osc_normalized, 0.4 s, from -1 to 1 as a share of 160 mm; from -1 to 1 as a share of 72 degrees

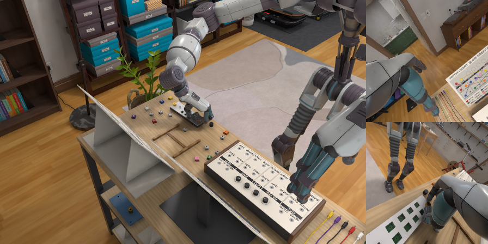R 595 -194 22, 1 1 -100, -61 79 0, 6, tips 24 39 133, 27 77 136, 9 54 93. L 771 487 483, 0 0 -100, -100 0 0, 119, tips 22 14 152, 30 -130 154, 6 -130 154. Base. Camera 1186 668 936, -38 -65 -66, -86 52 -1

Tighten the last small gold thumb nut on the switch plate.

[-0.014, 0.007, 0.006, -0.002, 0.003, 0.519, 0.90, 0.000, 0.000, 0.000, 0.000, 0.000, 0.000, 0.000, 0.000, 0.000, 0.000, 0.000, 0.000, 0.000, 0.000, 0.000, -1.00, 0.000, 0.000, 0.000, 0.000, 0.000, 0.000, 0.000, 0.000, 0.000, 0.000, 0.000, 0.000]
